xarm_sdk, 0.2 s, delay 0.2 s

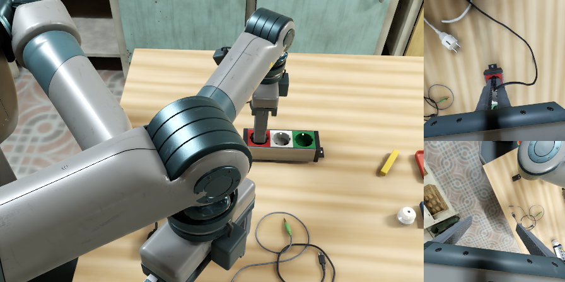R 665 9 252, 0 0 -100, 0 100 0, 128. L 496 422 58, 0 1 -100, -55 84 1, 12. Camera 824 -180 801, -40 53 -75, 80 60 -1
right.set_servo_cartesian([665.2, 9.5, 251.9, -179.9, -0.1, 179.9])
right.set_gripper_position(850)
left.set_servo_cartesian([496.5, 422.0, 58.1, 179.7, 0.1, -146.7])
left.set_gripper_position(82)

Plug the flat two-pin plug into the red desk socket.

right.set_servo_cartesian([664.5, 8.4, 252.2, -179.9, -0.1, 179.9])
left.set_servo_cartesian([496.1, 421.0, 42.2, 179.8, 0.0, -146.7])
left.set_gripper_position(0)
